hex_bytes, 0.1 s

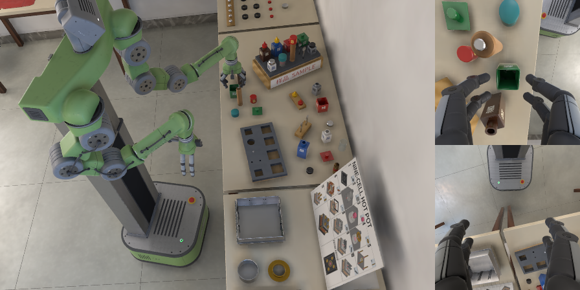R -263 1403 919, 0 100 0, 20 0 98, 126, tips 18 -74 147, 18 74 147, -18 74 147, -18 -74 147. L -87 1524 1442, 0 100 0, -100 0 2, 60, tips 18 39 146, 18 -38 146, -18 -38 146, -18 38 146. Base. Camera 1612, -9 82 57, 99 11 0

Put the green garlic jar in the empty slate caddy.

80080080080080080000080080080080080080080080080080080080080180080D80080080082F800800800800800800800800800800800800800800800
